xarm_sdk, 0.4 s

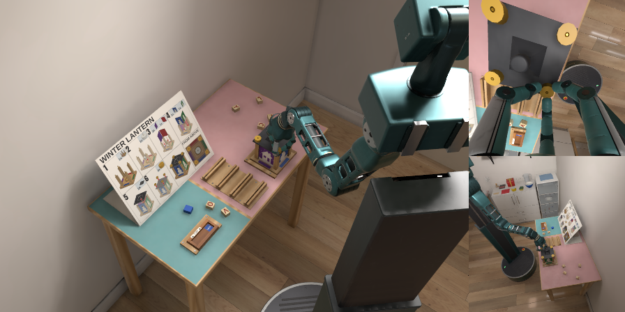R 500 140 138, 1 1 -100, -84 -54 -2, 22, tips 0 -19 152, 17 10 152, -17 10 152. Base. Camera -589 433 1469, 62 -7 -78, -10 -99 1
arm.set_servo_cartesian([500.3, 140.0, 138.3, -179.1, -0.1, -57.2])
arm.set_gripper_position(126)
arm.move_thumb(0.0, -19.1, 152.4)
arm.move_index(16.6, 9.6, 152.4)
arm.move_middle(-16.8, 9.7, 152.0)
base.move(0.0, 0.0, 0.0)

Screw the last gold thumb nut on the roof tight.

arm.set_servo_cartesian([499.3, 140.4, 140.5, -180.0, -0.2, -24.3])
arm.set_gripper_position(163)
arm.move_thumb(0.0, -23.2, 152.4)
arm.move_index(19.8, 11.3, 152.5)
arm.move_middle(-20.1, 11.9, 151.8)
base.move(-0.2, 0.0, 0.0)
